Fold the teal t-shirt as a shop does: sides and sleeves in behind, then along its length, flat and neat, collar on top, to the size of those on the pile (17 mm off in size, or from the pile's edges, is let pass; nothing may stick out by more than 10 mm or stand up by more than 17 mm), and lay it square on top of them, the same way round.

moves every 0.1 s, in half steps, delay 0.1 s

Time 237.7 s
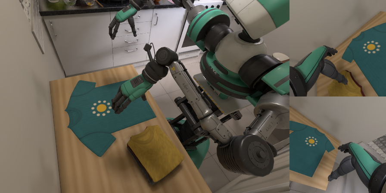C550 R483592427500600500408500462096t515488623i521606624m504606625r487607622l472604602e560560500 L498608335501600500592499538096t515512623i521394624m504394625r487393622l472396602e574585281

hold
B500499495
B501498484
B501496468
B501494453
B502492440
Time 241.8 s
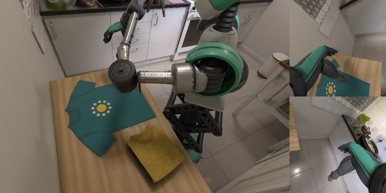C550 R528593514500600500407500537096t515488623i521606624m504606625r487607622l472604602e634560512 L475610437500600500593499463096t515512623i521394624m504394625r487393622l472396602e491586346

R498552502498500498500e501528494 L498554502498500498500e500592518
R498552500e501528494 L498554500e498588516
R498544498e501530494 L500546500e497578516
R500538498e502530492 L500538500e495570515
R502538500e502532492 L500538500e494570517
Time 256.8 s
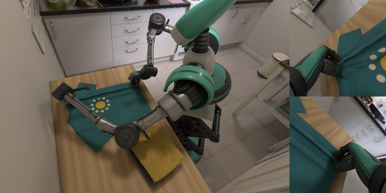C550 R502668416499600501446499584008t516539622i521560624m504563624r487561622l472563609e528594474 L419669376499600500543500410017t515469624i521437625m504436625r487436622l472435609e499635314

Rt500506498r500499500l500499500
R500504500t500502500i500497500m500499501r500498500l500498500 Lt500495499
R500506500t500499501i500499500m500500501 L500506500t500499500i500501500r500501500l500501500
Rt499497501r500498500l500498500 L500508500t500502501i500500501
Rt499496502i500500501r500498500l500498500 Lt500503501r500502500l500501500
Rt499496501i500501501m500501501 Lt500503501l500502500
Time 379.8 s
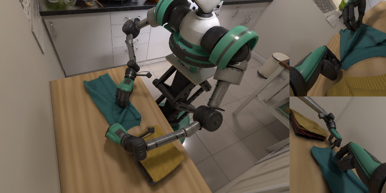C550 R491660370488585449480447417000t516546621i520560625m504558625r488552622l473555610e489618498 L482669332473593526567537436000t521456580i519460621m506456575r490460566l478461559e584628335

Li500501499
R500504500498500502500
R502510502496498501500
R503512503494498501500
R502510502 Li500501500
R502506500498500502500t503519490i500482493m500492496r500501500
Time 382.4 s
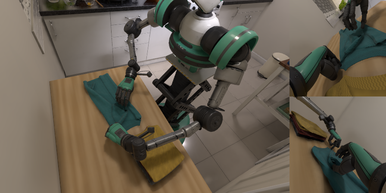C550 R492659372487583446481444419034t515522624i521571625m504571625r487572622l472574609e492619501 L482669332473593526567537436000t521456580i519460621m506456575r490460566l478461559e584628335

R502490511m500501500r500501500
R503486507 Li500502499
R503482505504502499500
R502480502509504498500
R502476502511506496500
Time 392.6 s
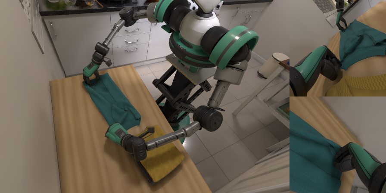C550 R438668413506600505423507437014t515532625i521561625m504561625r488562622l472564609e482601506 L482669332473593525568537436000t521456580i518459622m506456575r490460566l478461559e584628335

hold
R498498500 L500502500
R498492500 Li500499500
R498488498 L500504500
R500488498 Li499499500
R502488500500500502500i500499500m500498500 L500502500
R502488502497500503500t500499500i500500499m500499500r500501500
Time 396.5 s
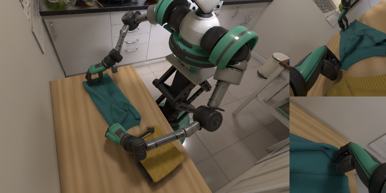C550 R439667413480598494406479472023t515528625i521565626m504565625r488566622l473568609e487608507 L482669332473593526568537436000t521456580i519460621m506456575r490460566l478461559e584628335

R494500499504502491500t500503500i500497500m500498500r500498500l500498500
R495498497502500492500t500505499i500497500r500495500l500495500
R497500497501500496500t501514496i500492498m500496499r500496500 Li500502499
R494500499t503525490i499486495m500492497r500495500l500495500
R494500499t503528487i499484494m501491497 Li500501499
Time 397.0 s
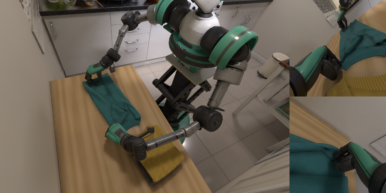C550 R438667413485599496405485472010t515536623i521560625m504563625r487560622l473561609e486608506 L482669332473593526567537436000t521456580i519460621m506456575r490460566l478461559e584628335

R494500499t499490503i500505501m500498501r500496500l500495500
R496500499m500499502r500495500l500494500
R496500499i500504501m500498502r500495500l500494500 Li500501500
Ri500503501m500496501r500494500l500494500
Rm500495500r500494500l500495500
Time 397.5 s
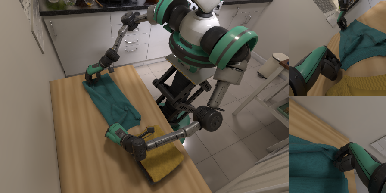C550 R437667413485599496405485472009t515534624i521561625m504556625r487553622l472554610e486608505 L482669332473593526568537436000t521456580i519460621m506456575r490460566l478461559e584628335

Rm500494499
Rm500494499
Rt500503500i500499500m500499500r500503500l500502500 Li500500499
Rt502516495i500492497m500498498l500504500 Li500499500
Rt503528489i499485495m500495496
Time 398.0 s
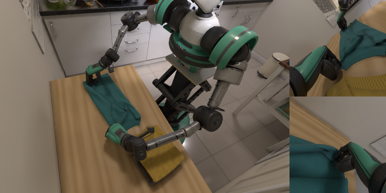C550 R437667413485599496405485472007t515533624i521562625m504549625r487548622l472549610e486608505 L482669332473593526568537436000t521456580i519460621m506456575r490460566l478461559e584628335

Rt504530486i499484494m501492496l500501500
R500496502499496504500t503524488
R501494504499492506500t503524488i499487495m501491496r500499500
R501494506496490507500t503524487i499486494r500498500l500499500 Li500501500
R501492506496490507500t503525487m500490495
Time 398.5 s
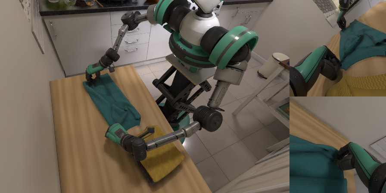C550 R436666413483598495406482469000t517544622i520556624m505549625r487550622l472552610e486607507 L482669331473593526568537436000t521456580i519459621m506456575r490460566l478461559e584628335

R500492508496490509500t503525487i500485494l500498500
R503492507496490509500
R503494507496490507500t503525487i500484494r500499500
R501494504497492505500m503491496
R500496502499494504500 Li500499500
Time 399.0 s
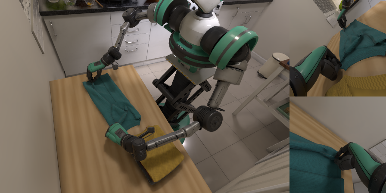C550 R437665415476597490411474462000t517544622i521557624m502547625r487548622l472550610e488604512 L482669332473593526568537436000t521456580i519460621m506456575r490460566l478461559e584628335

Rm501490495r500499500l501499500
R500500500500500500500t501526486
hold
hold
Ri499483493
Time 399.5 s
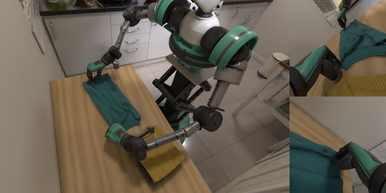C550 R437664415475596488413472460000t518544622i521557625m505547626r487547622l473549610e488603513 L482669331473593525568537436000t521456580i519459621m506456575r490460566l478461559e584628335

hold
Li500501500
hold
R499500504500496502500
R499500506497492503500
R498500510497490505500
R500500510497488505500
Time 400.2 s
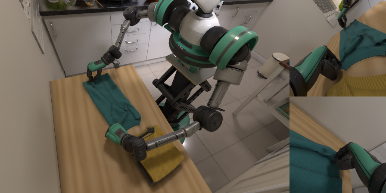C550 R436664416474596486415471457000t519544622i522556625m505547626r487547622l473549610e489602514 L482669332473593526568537436000t521456580i519460621m506456575r490460566l478461559e584628335

R499500512497486505500
R499502512495484505500 Li499499500
R497502512494484507500
R499502512494486507500
R500500510497486505500
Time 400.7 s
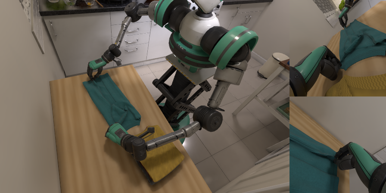C550 R436664419471593479423464447000t519544622i522556625m505547626r487547622l473549610e491598519 L482669332473593526568537436000t521456580i519459621m506456575r490460566l478461559e584628335

R500500510497488505500
R500502508497490505500
R498502508497492503500
R499500504
hold
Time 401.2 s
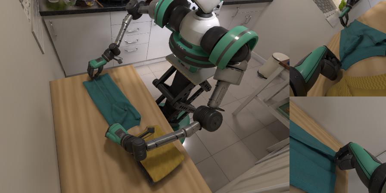C550 R436665421469591474430459441000t519544622i522556625m505547626r487547622l473549610e492595522 L482669332473593526568537436000t521456580i518459621m506456575r490460566l478461559e584628335

Li500501500
hold
R500500500500500502500
R500504500497502505500
R502508500494504507500
R502506500494504507500 Li500499500
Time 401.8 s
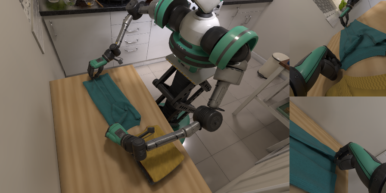C550 R436665421466590473431457442000t519544622i522556625m505547626r487547622l473549610e493595523 L482669332473593526568537436000t521456580i519460621m506456575r490460566l478461559e584628335

R502504500495502505500t501525487i498484493l500501500
Rt499515493i498491496m499498497r500505500l499505500 Li499499500
R500498502t497501500i499497499m499505499r500506499l499506500
R500496502t497487502i499506500m499513500r499518502l499512500
R502494500t497491502i500501500m500510500r500508500l500508500
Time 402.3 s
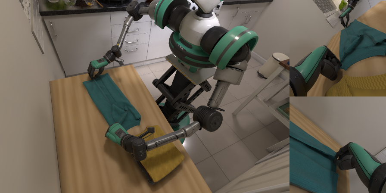C550 R436666422463588471431453445000t517543623i521558625m504551625r487552621l472554609e494597523 L482669332473593525568537436000t521456580i518459621m506456575r490460566l478461559e584628335

R502494500t498486502i500506501m500512501r501508499l501509500
R502494500t499495501i500502501m500505501r501502499
R503494503t500493500i500507500m500507500r500508500l501508500 Li500501500
R503492503t500499500i500502500m500501500r500503500l500503500
R503490503t500495500i500506500m500505500r500505500l500506500
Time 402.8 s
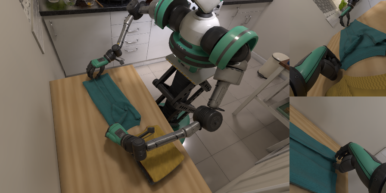C550 R437664422464588471431453445021t515529625i521564625m504565625r488566622l473567610e494596524 L482669332473593526568537436000t521456580i519459621m506456575r490460566l478461559e584628335

R503488503t500498500i500502500m500502500r500502500l500502500
R505486503502500498500t500496500i500504500m500504500r500503500l500503500
R507484504503500497500i500502500m500502500
R507484504503500497500 Li500499500
R507482504503500497500
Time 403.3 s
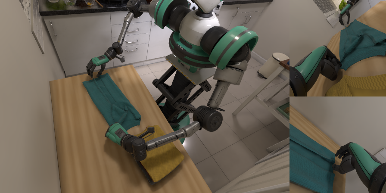C550 R438660423465589472430455444030t515525625i521569626m504569625r488569622l473571610e494592525 L482669332473593526568537436000t521456580i519460621m506456575r490460566l478461559e584628335

R510478500503498495500 Li499499500
R515476497506498493500t500501500
R520474492506498493500
R523472487506496493500i500499500m500499500r500499500
R528474484508494492500
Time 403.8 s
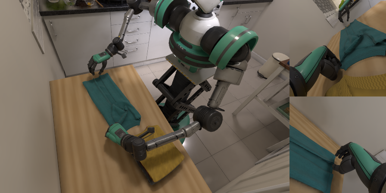C550 R442654422470592475429461442030t515525625i521569626m504569626r488569622l473571610e494588526 L482669332473593525568537436000t521456580i518459621m506456575r490460566l478461559e584628335

R531476480508496492500t500501500i500499500m500499500l500499500
R534478475508496494500 Li500501500
R541478470506494493500i500499500m500499500r500499500
R549480464506492491500
R555482457508492492500t500501500i500499500m500499500l500499500
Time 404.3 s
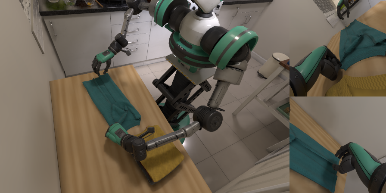C550 R452648416478595480429470436027t515526625i521568626m504568625r488568622l473570610e492588525 L482669332473593526568537436000t521456580i519460621m506456575r490460566l478461559e584628335

R556482453508492494500e479532465
R558484453508494494500i500499500m500499500r500499500
R555490455506494493500
R552494458503492495500t500501500i500499500m500499500l500499500 Li500499500
R547496463503492497500
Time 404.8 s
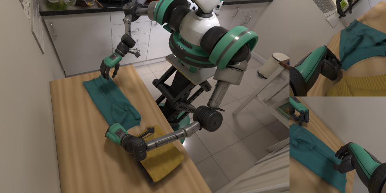C550 R467645404485598485432479430025t515527625i521567626m504567625r488567622l473569610e487597516 L482669332473593525568537436000t521456580i519460621m506456575r490460566l478461559e584628335

R542498466502492498500
R542500468502492498500
R542502468502492498500
R540504470502494498500
R537504471500494498500t500501500i500499500m500499500r500499500l500499500 Li500501500
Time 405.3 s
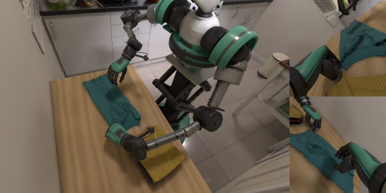C550 R479645395488598486437481424024t515527625i521566626m504566625r488567622l472569610e485606507 L482669331473593525568537436000t521456580i519459621m506456575r490460566l478461559e584628335

R537504473500492498500
R537506473500492498500
R534510475500492500500
R530510478500494500500e497512475
R517504487500496500500e497504485
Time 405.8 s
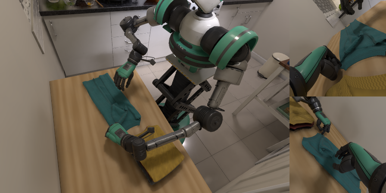C550 R489647388490598486443482420022t515528625i521565626m504565625r488566622l472568610e485613498 L482669332473593525568537436000t521456580i519460621m506456575r490460566l478461559e584628335

hold
hold
Rt501500500i500502500 Li499499500
Rt520509499i501514501m500509502r500502501
Rt543527489i503543495m500529505r499512502l498507500
Rt548545473i504562483m500560496r497542499l493522497
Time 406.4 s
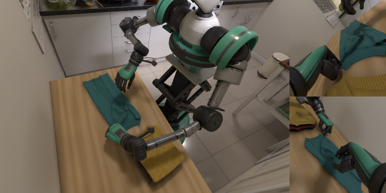C550 R490647387490598486443482419024t521530625i521569626m504567626r488566622l472568610e484613496 L482669332473593525568537436000t521456580i519459621m506456575r490460566l478461559e584628335

Rt528555459i504553477m500568481r495567483l490538489
Rt502549459i503534477m501555472r496561474l490542479
Rt489532473l494531480
Rt489515489i501508492l498515487 Li500501500
Rt493506497r500503496l500506494
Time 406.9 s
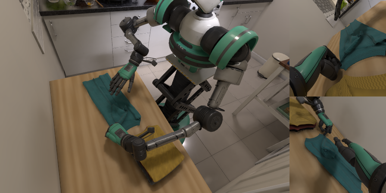C550 R490647387490598486443482419032t564599576i526640600m504651605r482642601l460617591e484613496 L482669331473593526568537436000t521456580i518459621m506456575r490460566l478461559e584628335

R501506496498502502500t495502501
R504520482493506505500r500501499
R511534470488508508500
R512540464487510511500 Li500499500
R512540466487510511500t501499500
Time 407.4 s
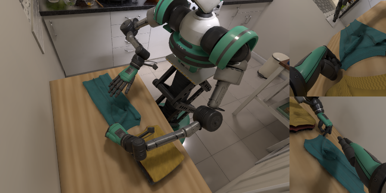C550 R491651383486597481441477422030t556604574i527644597m505653602r482645597l460623585e487617494 L482669332473593525568537436000t521456580i519460621m506456575r490460566l478461559e584628335

R511538470488510510500 Li499499500
R510536474488508510500t501500500
R508536475490508508500t500501500
R507536477490506506500e519522480
R507534479492506506500e517518481
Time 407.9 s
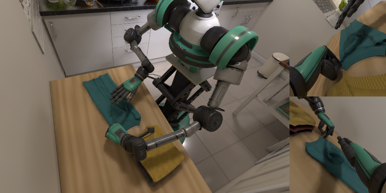C550 R493660376476593473438464430030t557603574i527644597m505653602r482645597l460623585e493627488 L482669332473593525568537436000t521456580i518459621m506456575r490460566l478461559e584628335

R506532481492506506500t501499500e516518483 Li500501500
R505532485t500499500
R503532488497504503500t499500500
R502530490t499501500
R502530492498502502500
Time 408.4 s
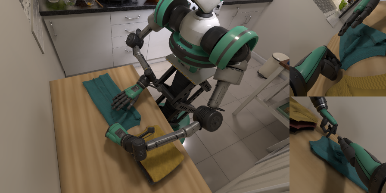C550 R495669370470590469437457436030t556603574i527644597m505653602r482645597l460623585e498632483 L482669332473593525568537436000t521456580i519460621m506456575r490460566l478461559e584628335

R502530492
R501528494498502502500
R501524496t501499500 Li499499500
R500522498
R498518498t500499500
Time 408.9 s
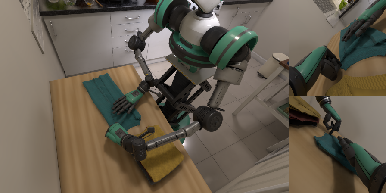C550 R495677368468589468437455437029t555604574i527644597m505653602r482645597l460623585e501634482 L482669332473593526568537436000t521456580i519459621m506456575r490460566l478461559e584628335

R500516500t500501500
R500516500
R500514500
R500510500
R500508500
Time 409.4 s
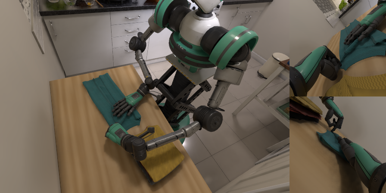C550 R495681368468589468437455437030t556604574i527644597m505653602r482645597l460623585e502635481 L482669331473593525568537436000t521456580i518459621m506456575r490460566l478461559e584628335

hold
Li500501500
R500500500
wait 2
R498504500
R498508500 Li500499500
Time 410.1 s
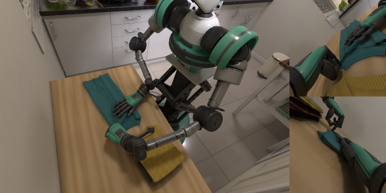C550 R495683368468589468437455437029t556604574i527644597m505653602r482645597l460623585e502636481 L482669331473593526568537436000t521456580i519460621m506456575r490460566l478461559e584628335

R500510500
R502510500 Li499499500
R500510500
R500512500
R500510500
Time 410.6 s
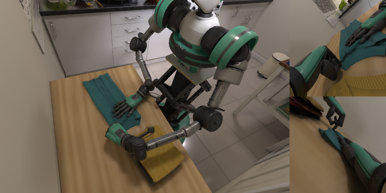C550 R495685368467589467437454438030t556604574i527644596m505654601r482646597l460623585e503636481 L482669331473593525568537436000t521456580i518459621m506456575r490460566l478461559e584628335

R500508500i500499501r500499501
R500508500t500500501r500498502l500499501 Li500501500
R500510500m499498502
Ri500498502
Rt501499500r500498503l500498502
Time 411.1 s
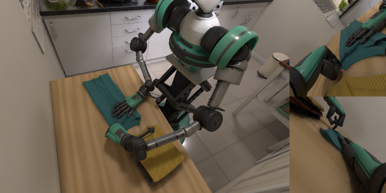C550 R495685368467588467437453438031t556604574i527644596m504654601r482646596l460624584e504636481 L482669332473593525568537436000t521456580i518459622m506456575r490460566l478461559e584628335

R502510502t500499500m500498502
Rr500497503l501498502
Rt500500501m500497503 Li500499500
Rr500497503
Ri500498503l500498502
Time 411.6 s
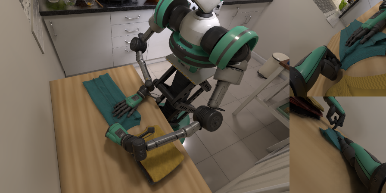C550 R495685368467588467437453438030t556604575i527644596m504654601r482645596l460623584e504636481 L482669331473593525568537436000t521456580i519459621m506456575r490460566l478461559e584628335

hold
Rt501500500
Rr500497504
R502504502m499497503l501498503
R502492502505500495500t499500500r500496504 Li500501500
R500484500i500497502m500497503
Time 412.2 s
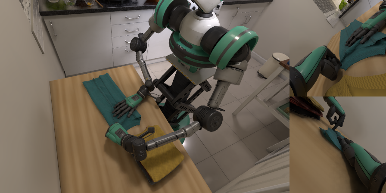C550 R495685368467588467437453438030t556604574i527644597m504653601r482645597l460623585e503636481 L482669331473593525568537436000t521456580i519459621m506456575r490460566l478461559e584628335

R500478500m500498503l500499501
R500476502503500497500i501500500l500501500
R498478502i500502498m500502499r500502498l499502498
R493480505500502500500i500502498m500502497r500503497
R487482511500504500500
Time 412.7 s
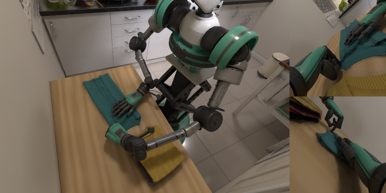C550 R495680368469590469436457437029t556604575i527642598m504652604r482642600l460622586e502635482 L482669332473593525568537436000t521456580i519460621m506456575r490460566l478461559e584628335

R479482520500504500500 Li499499500
R467484528500506500500m500501499
R462486532500508500500e481482529
R462490534500508500500
R462494532500506500500
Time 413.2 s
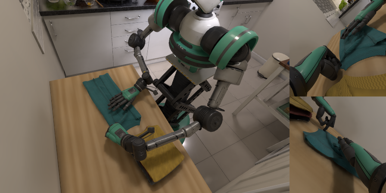C550 R489676375468590471433456440030t556604575i527643597m504653601r482645598l460623585e499632487 L482669332473593526568537436000t521456580i518459621m506456575r490460566l478461559e584628335

R467498529502506500500
R469500528502506500500
R470502526500506500500
R470502526500506500500
R470504526500508500500
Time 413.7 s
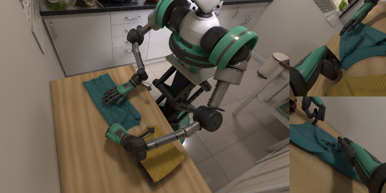C550 R479675383466590473430457444030t556604575i527643597m504653602r482645598l460623585e497629494 L482669331473593526568537436000t521456580i518459621m506456575r490460566l478461559e584628335

R477504521e493488513 Li500501500
hold
R498500502
hold
hold
R490504492500500502500 Li500499500
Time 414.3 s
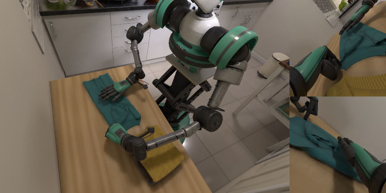C550 R475676387465590474428457446030t556604575i527643597m504653602r482645598l460623585e496626497 L482669331473593526568537436000t521456580i519460621m506456575r490460566l478461559e584628335

R481508485
R477510485 Li499499500
R481510485498500502500
R486510489
R490512492
